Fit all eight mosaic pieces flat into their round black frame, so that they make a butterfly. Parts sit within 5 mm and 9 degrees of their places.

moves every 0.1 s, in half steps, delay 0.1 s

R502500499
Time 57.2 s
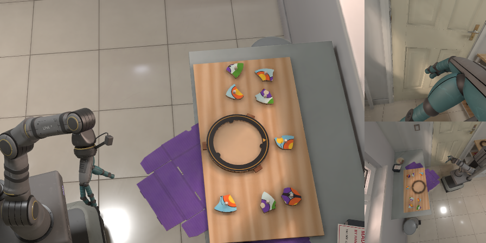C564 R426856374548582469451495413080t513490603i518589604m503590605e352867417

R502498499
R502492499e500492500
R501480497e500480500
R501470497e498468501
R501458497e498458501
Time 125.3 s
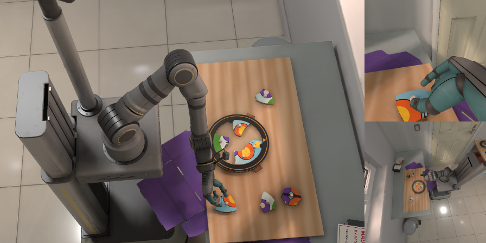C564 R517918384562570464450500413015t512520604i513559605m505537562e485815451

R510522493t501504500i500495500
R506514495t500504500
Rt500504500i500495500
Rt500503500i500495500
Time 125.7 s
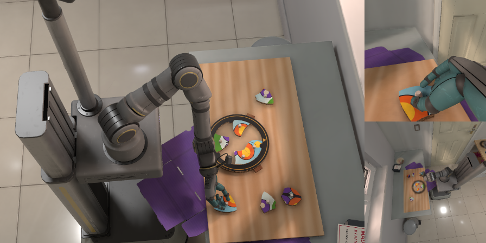C564 R519923383562570464450500413010t513523604i513555605m505537562e488820451

Rt500503500i500495500
Rt500503500i501495500
R500500500t500504500i501495500
Rt500504500i501494500
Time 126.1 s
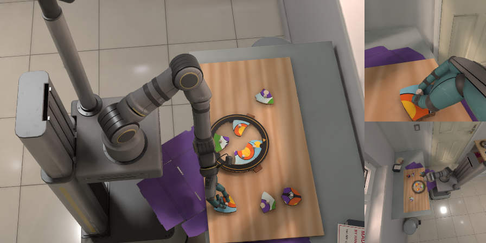C564 R519923383562570464450500413004t513526604i513550606m505537562e488820451

Rt500502499i500497498
Ri500497498m500500498
hold
Rm500500497
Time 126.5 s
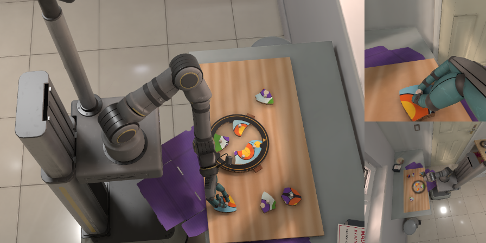C564 R519923383562570464450500413003t513527604i514548605m505537562e488820451

R501494497
R501482497
R502464499500494500500
R503448501500484500500
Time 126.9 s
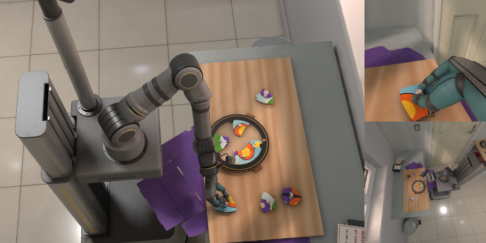C564 R519922383561570464450500413003t513526604i513548605m505537559e488819451

R506444508500470500500
R515450519502460499500
R524464533502454499500
R532480541500452500500
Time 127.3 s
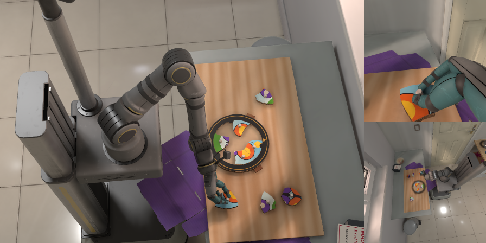C564 R520914385566570473462500407003t513526604i513548605m505537559e483811450

R536492545500452500500
R538498549500452500500
R536500550502452499500
R531500550500450500500
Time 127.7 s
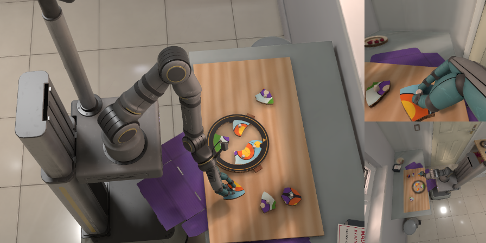C564 R526911393571570492489500401003t513526604i513548605m505537559e480808449

R528498547500450500500
R526498548500450500500
R526500548502450499500
R524500548502450499500
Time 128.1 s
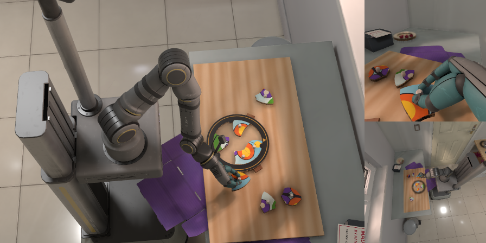C564 R531911401570571512517500402003t513526604i513548605m505537559e481807446

R524500548500452500500
R522498549500452500500e506502489
R522500549500452500500e506504489
R520500548500450500500e508504488
